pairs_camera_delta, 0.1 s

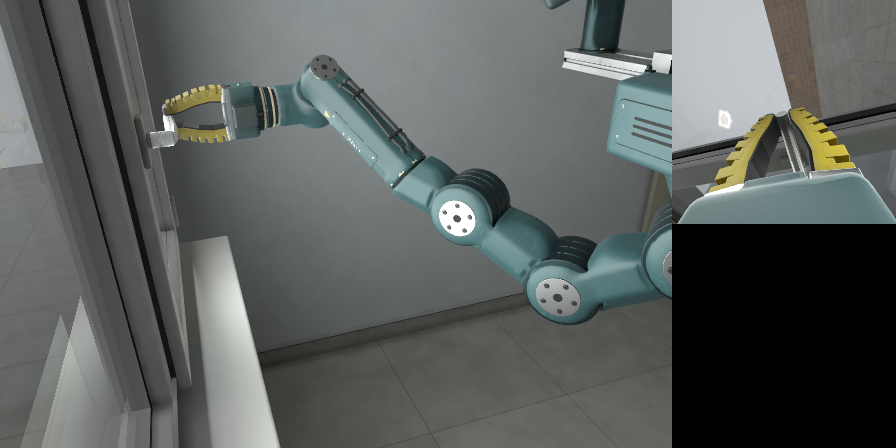R -255 -159 817, -96 17 -23, 6 90 43, 13. Base. Camera 1616, -6 -90 -43

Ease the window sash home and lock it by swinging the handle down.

position x=+0 y=+1 z=+0 rotation rx=+0.0 ry=+0.0 rz=+0.0 grip=-6
